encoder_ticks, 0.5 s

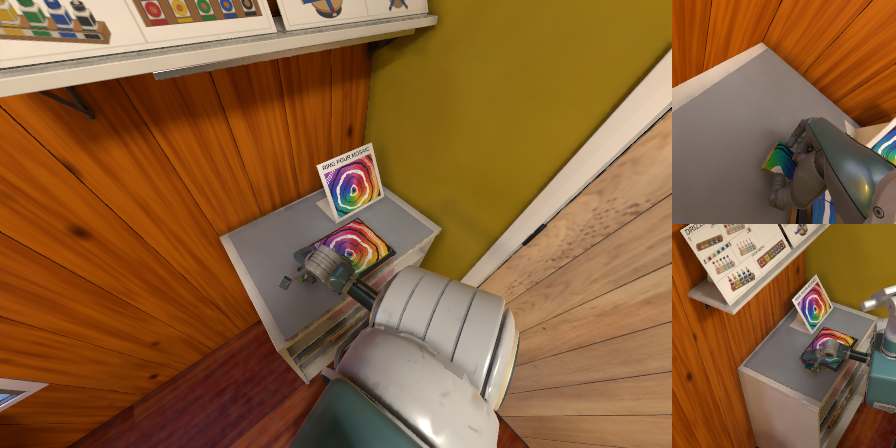R joints -18 19 9 118 7 -65 22, 406 -302 876, 2 -1 -100, 94 -33 2, 26, tips 16 18 107, 16 75 108, 6 44 74, -10 40 66, -21 39 60. Torso joints 839. Base. Head -53 49. Camera 98 -66 1557, 40 -52 -76, -80 -60 0
1844,2264,2146,3386,2124,1306,2303,26,16,18,107,16,75,108,6,44,74,-10,40,66,-21,39,60,839,0,0,2048,1446,2605

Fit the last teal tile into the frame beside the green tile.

1844,2266,2148,3399,2127,1293,2303,9,16,22,106,17,70,107,6,44,71,-10,40,63,-21,39,57,839,0,0,2048,1447,2604
